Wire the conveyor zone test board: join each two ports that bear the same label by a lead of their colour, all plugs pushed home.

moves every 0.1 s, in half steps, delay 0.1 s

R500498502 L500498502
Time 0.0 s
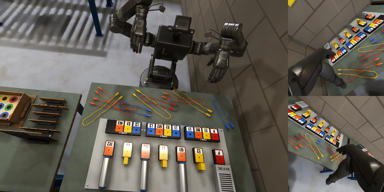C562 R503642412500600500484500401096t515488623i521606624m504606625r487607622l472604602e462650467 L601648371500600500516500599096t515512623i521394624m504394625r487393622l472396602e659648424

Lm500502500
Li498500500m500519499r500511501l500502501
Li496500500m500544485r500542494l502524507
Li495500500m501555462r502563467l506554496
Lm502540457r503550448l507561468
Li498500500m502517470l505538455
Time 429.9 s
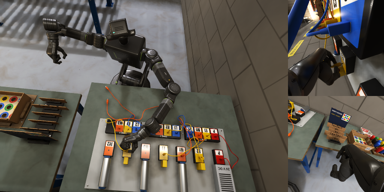C562 R372690413524597491467500405013t518527606i517566608m507543574r490540566l479539559e341692497 L488716271479549415597503477001t517465606i519443608m507455563r490457556l478459551e561702370

L504528501
L502526500
hold
hold
L502516500
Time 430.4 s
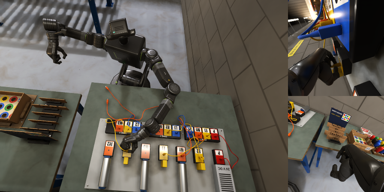C562 R372690413524597491467500405013t518527606i517566608m507543574r490540566l479539559e341692496 L488718271478548415597503477000t515464606i518443608m507455563r490457556l478459551e561703370

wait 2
L502506500t505479487i505521485m500500499
L502498500500500500500t504484491i503517489r500500499l501499500
L502492500t504487493i503514492
L504490503t503489494i502512493
L504490503t502490495i502511494
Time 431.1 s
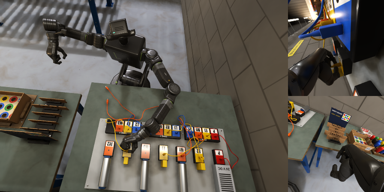C562 R372690413524597491467500405013t518527606i517566608m507543574r490540566l479539559e341692496 L488718271478549415597504477001t516465606i519443608m507455562r490457555l478458551e561703370

Lt501494497i501507496
hold
Lt501493497i501508496
hold
Lm500500501
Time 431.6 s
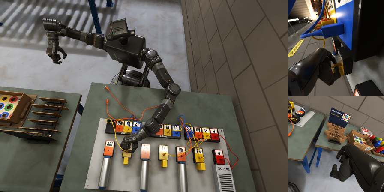C562 R372689413524597491467500405013t518527606i517566608m507543574r490540566l479539559e341692497 L488717271478549415597503477001t518466607i518443609m507455562r490457555l478458551e561703370

hold
Lt500494497i501506496m500500501r500500501l500501501
L502496502t499499499i500500498m500501505r500503503l501502503
L502498502t499504500i499494499m500501509r500504506l501503507
Lt499507501i499492499m499499508r500502509l500501504
L504496511t499507501i499492500m499500506l500501502
L507490526t500503500i500496500l500500502
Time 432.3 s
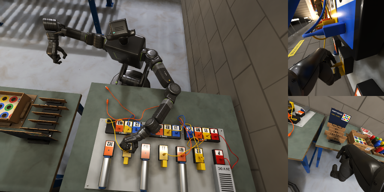C562 R372689413524597491467500405013t518527606i517566608m507543574r490540566l479539559e341692497 L488717271478548415597504477007t517469607i518438608m506456571r490460562l479461556e562702370

L511468545i500499500r500500502
L511440559504500499500m500500501e542460525
L509424559513496496500l500500502
L504426544524488494500
L499434535532484494500
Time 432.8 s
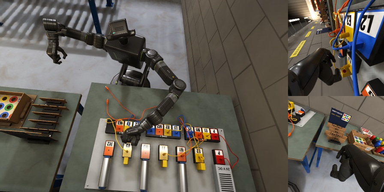C562 R372689413524597491467500405013t518527606i517566608m507543574r490540566l479539559e341692497 L491706282480551417598503478012t517472607i518434608m506456574r490460566l478461558e570695375

L495436536534484494500
L496440542534484494500
L495444548535482497500
L495448554535482497500e481448502
L495454556535482499500e480448506
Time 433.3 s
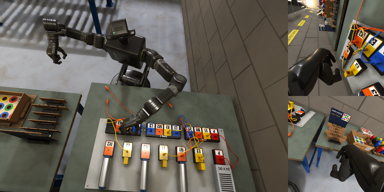C562 R372690413524597491467500405013t518527606i517566608m507543574r490540566l479539559e341692496 L490692293494574433600503494012t517472607i518434608m506456574r490460566l478461560e565682375

L495456558535484499500
L495458558535484501500
L495458558534484503500
L496458560534482503500
L496458560536482503500
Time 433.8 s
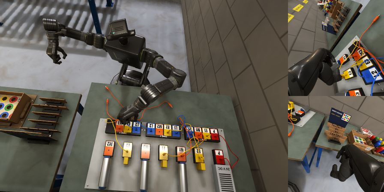C562 R372690413524597491467500405013t518527606i517566608m507543574r490540566l479539559e341692496 L489682308502591459600502510012t517472607i518434608m506456574r490460566l478461560e561671377

L496458560536482505500
L496460560535482507500
L496460560533484507500e492474511
L494460560533484509500
L496458560533482510500
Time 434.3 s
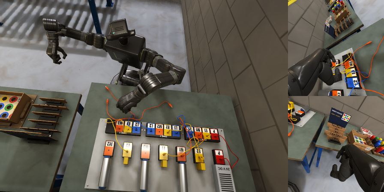C562 R372690413524597491467500405013t518527606i517566608m507543574r490540566l479539559e341692496 L488672325502599489597501526012t517472607i518434608m506456574r490460566l478461560e559664379

L497458558535482511500
L499460559533482510500
L497464555528484512500
L498472542522488511500
L501482527515492507500
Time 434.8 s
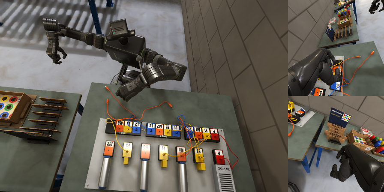C562 R372690413524597491467500405013t518527606i517566608m507543574r490540566l479539559e341692496 L486662340492598516591501541012t517472607i518434608m506456574r490460566l478461560e560661381

L502490513
L501496506502500500500
hold
hold
L502498500
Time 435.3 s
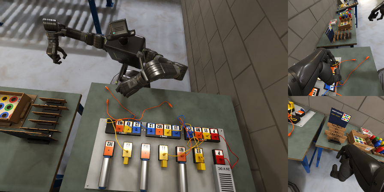C562 R372690413524597491467500405013t518527606i517566608m507543574r490540566l479539559e341692496 L485660344489597523590500544012t517472607i518434608m506456574r490460566l478461560e560661382

B499506506
B496516516
B493528528
B490538538
B488547547
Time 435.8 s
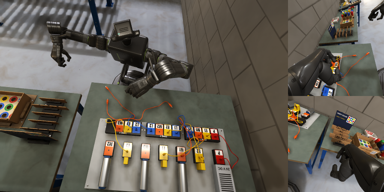C562 R384690406525596493473500404013t518527606i517566608m507543574r490540566l479539559e347692489 L501660344488597522587500549012t517472607i518434608m506456574r490460566l478461560e571661385

B486554554
B484560560
B482563564
B481564565
B482563564
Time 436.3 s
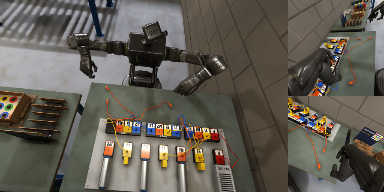C562 R437690387526597498494500400013t518527606i517566608m507543574r490540566l479539559e379692461 L564660351483597519575500566012t517472607i518434608m506456574r490460566l478461560e620661404

B483561561
B485555555
B487548549
B490539540
B492530530
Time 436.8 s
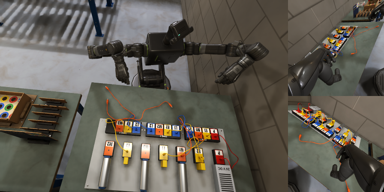C562 R489689380525597504515500401013t518527606i517566608m507543574r490540566l479539559e419692440 L622660371479597515559501580012t517472607i518434608m506456574r490460566l478461560e667661436

B495519518
B498508508
hold
hold
hold
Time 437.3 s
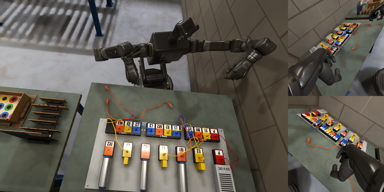C562 R500690379525597505519500402013t518527606i517566608m507543574r490540566l479539559e432692436 L633660377479597514556500583012t517472607i518434608m506456574r490460566l478461560e679660447

hold
hold
hold
hold
hold
R532510491500512497500
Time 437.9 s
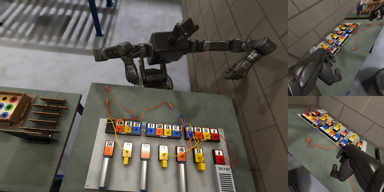C562 R501690379525597505519500402013t518527606i517566608m507543574r490540566l479539559e432692435 L633660377479597514556500583012t517472607i518434608m506456574r490460566l478461560e679661447

R564522482500526494500
R579530477501534493500
R577528480499536492500
R574526480499538492500
R574524480498540490500
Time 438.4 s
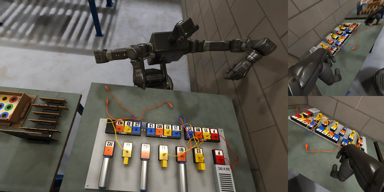C562 R515695375530595499498500400013t518527606i517566608m507543574r490540566l479539559e436687427 L633660377479597514556500583012t517472607i518434608m506456574r490460566l478461560e679661447

R572526478498540490500e549458439
R575528478498540490500e557456435
R574526480496538489500e571462432
R572526478495538490500
R572526478495540490500
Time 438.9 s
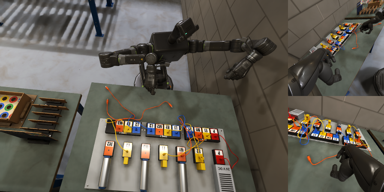C562 R534702368536592486464500407013t518527606i517566608m507543574r490540566l479539559e450677410 L633660377479597514556500583012t517472607i518434608m506456574r490460566l478461560e679661447

R572526478495540490500
R571530480494540492500
R571534480494540492500
R565540480494538492500e606494452
R557548484492536493500e600490465
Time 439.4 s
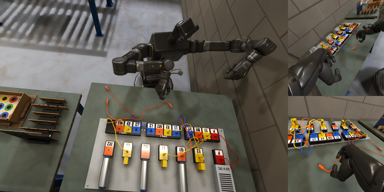C562 R553710362535589470434500425013t518527606i517566608m507543574r490540566l479539559e475672393 L633660377479597514556500583012t517472607i518434608m506456574r490460566l478461560e679661447

R538552491494528495500e574490480
R521552494497520497500e549500484
R505536497e525512490
R500522500
hold
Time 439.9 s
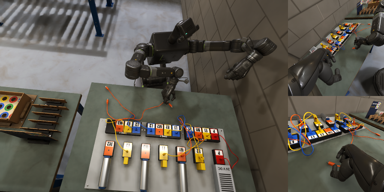C562 R562723358529586459420499441013t518527606i517566608m507543574r490540566l479539559e492671388 L634660377478597514556500583012t517472607i518434608m506456574r490460566l478461560e679660447

hold
hold
R499498502
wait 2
R496500502
hold
R497498500
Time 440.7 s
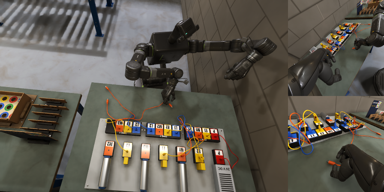C562 R562724358530586459420500440013t518527606i517566608m507543574r490540566l479539559e492672387 L634660377478597514556500583012t517472607i518434608m506456574r490460566l478461560e679660447

hold
hold
R501508496498500499500
R505518491
R505528491
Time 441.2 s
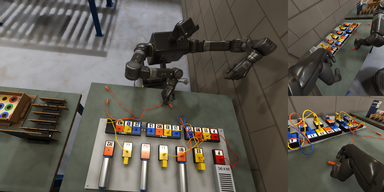C562 R562725358530586459420500440013t518527606i517566608m507543574r490540566l479539559e492673387 L633660377478597514556500583012t517472607i518434608m506456574r490460566l478461560e679660447

R502530494498502499500
R501522498
R500512500
R499504502
hold
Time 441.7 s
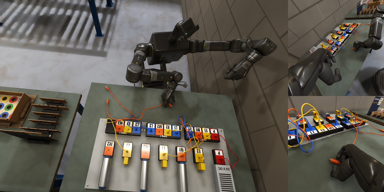C562 R563731356530586458419500441013t518527606i517566608m507543574r490540566l479539559e493676385 L633660377478597514556500583012t517472607i518434608m506456574r490460566l478461560e679660447

Rr500501501
hold
R499500502501500498500
hold
hold
Rt500505501i501495500
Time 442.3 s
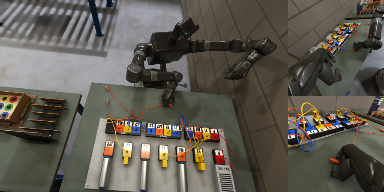C562 R563731356530586459419500441013t518527606i517566608m507543574r490540566l479539559e494677385 L634660377478597514556500583012t517472607i518434608m506456574r490460566l478461560e679660447

hold
Rt500504500i501495500
Ri500495500
Rt500501500i500495500
Rt500502500i500495500
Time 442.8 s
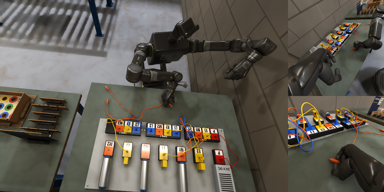C562 R563731356530586459419500441004t518532606i518560608m507543574r490540566l479539559e494677385 L634660377478597514556500583012t517472607i518434608m506456574r490460566l478461560e679660447

Rt500499500i500499499
Rt501509495i502490494m500500498r500500498l500500499
Rt502519489i504482488m500500497r500500497l500500497
Rt503524485i505478484m500500497
R497482500m500500497r500500497l501500497
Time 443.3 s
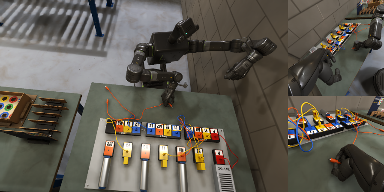C562 R563731356530586459419500441001t518534606i519556607m507543572r490540564l479539557e493677385 L633660377479597514556500583012t517472607i518434608m506456574r490460566l478461560e679660447

R495448496t503524485i505478484m500500497r500500497e489470512
R494426489m500500497r500500497l501501498
R491428486m500500497r500500497l500501498
R489454488
R494478492497500500500i505477483m500500497r500501497l500500498
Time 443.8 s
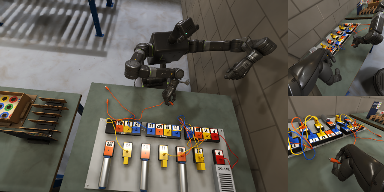C562 R562719354530586459419500441000t518535606i519557608m507543567r490540560l479540554e491671388 L633660377478597514556500583012t517472607i518434608m506456574r490460566l478461560e679660447

R497496497
Rt503523484m500500497r500501498l500501498
hold
Rm500501498r500501498
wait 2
R496484499506492502500
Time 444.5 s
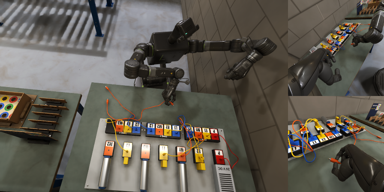C562 R561717353530586458419499441000t518535606i519556608m507544563r490542556l478541551e490670388 L633660377479597514556500583012t517472607i518434608m506456574r490460566l478461560e679660447

R494470495510484506500
R491454489514478512500
R491448486517472515500
R489444482518468516500e483478517
R487446478517468517500
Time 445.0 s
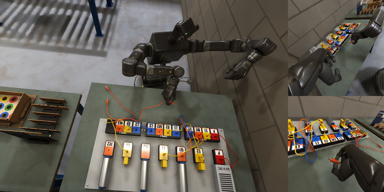C562 R560710351529591471429500430000t518535606i519556608m507544563r490542556l478541551e486667391 L633660377479597514556500583012t517472607i518434608m506456574r490460566l478461560e679660447

R483448474515468519500
R483450471514470520500
R479456466511470521500
R479464463511468521500
R476470458511468521500
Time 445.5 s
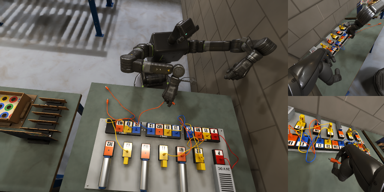C562 R556698344518598490450501413000t518535606i519556608m507544563r490542556l478541551e484663394 L633660377479597514556500583012t517472607i518434608m506456574r490460566l478461560e679661447

R475474456510468522500
R474480453507468522500
R473486452506468524500e517496496
R473494452504468525500
R473496452503468524500
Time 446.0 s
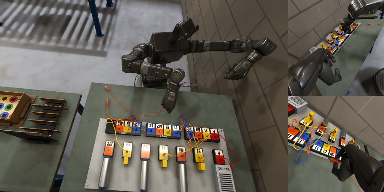C562 R549692333499600502477502403000t518535606i519556608m507544563r490542556l478541551e487662393 L633660377479597514556500583012t517472607i518434608m506456574r490460566l478461560e679661447

R473498452503468524500
R471498451500470524500
R473498452500470524500
R472498454499468526500
R473496452497468524500
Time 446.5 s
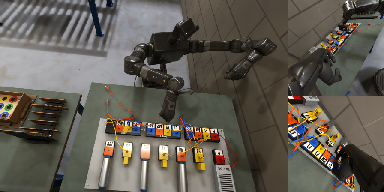C562 R541692320477597502504503400000t518535606i519556608m507544563r490542556l478541551e491664391 L633660377479597514556500583012t517472607i518434608m506456574r490460566l478461560e679661447

R473498452496468523500
R473498452493468523500
R472498454493468523500e505506497
R472498454492468525500
R473496452490468523500
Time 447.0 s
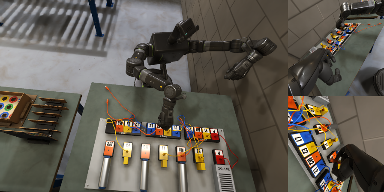C562 R534692306458590489531503405000t518535606i519556608m507544563r490542556l478541551e493666390 L633660377479597514556500583012t517472607i518434608m506456574r490460566l478461560e679660447

R474500453489468522500
R472498454487468521500
R472498454487468521500
R472498454486468519500
R474500453486468519500
